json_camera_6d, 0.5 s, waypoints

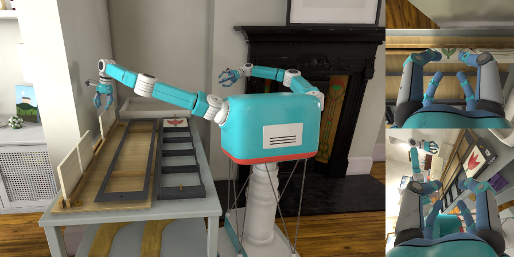R 190 -311 1604, -87 40 -28, 41 91 2, 42, tips 0 -27 123, 27 0 123, 0 28 123, -28 0 123. L -481 -120 1318, -23 91 34, -75 -38 53, 41, tips 0 28 123, 27 0 123, 0 -27 123, -27 0 123. Base. Camera 562, 0 -93 -36
{"right": {"position": [0.190, -0.311, 1.604], "rotation": [-0.267, 0.101, 0.959, 0.414, 0.910, 0.020], "gripper": 0.042, "thumb": [0.000, -0.027, 0.123], "index": [0.027, 0.000, 0.123], "middle": [0.000, 0.028, 0.123], "ring": [-0.028, 0.000, 0.123]}, "left": {"position": [-0.481, -0.120, 1.318], "rotation": [-0.617, 0.131, -0.776, -0.753, -0.384, 0.534], "gripper": 0.041, "thumb": [0.000, 0.028, 0.123], "index": [0.027, 0.000, 0.123], "middle": [0.000, -0.027, 0.123], "ring": [-0.027, 0.000, 0.123]}, "base": [0.000, 0.000, 0.000]}

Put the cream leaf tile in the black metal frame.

{"right": {"position": [0.189, -0.310, 1.604], "rotation": [-0.269, 0.110, 0.957, 0.409, 0.912, 0.010], "gripper": 0.042, "thumb": [0.000, -0.027, 0.123], "index": [0.029, 0.000, 0.123], "middle": [0.000, 0.029, 0.123], "ring": [-0.029, 0.000, 0.123]}, "left": {"position": [-0.482, -0.095, 1.323], "rotation": [-0.615, 0.124, -0.779, -0.751, -0.393, 0.530], "gripper": 0.042, "thumb": [0.000, 0.028, 0.123], "index": [0.028, 0.000, 0.123], "middle": [0.000, -0.028, 0.123], "ring": [-0.028, 0.000, 0.123]}, "base": [0.000, 0.000, 0.001]}
